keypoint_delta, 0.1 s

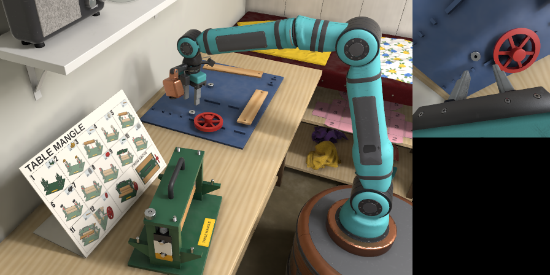R -47 837 1329, -1 100 -1, 71 0 -70, 48. Base. Camera 934, 1 61 79, 100 -1 0

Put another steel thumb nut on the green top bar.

R502525520496501495505501504 B500500500
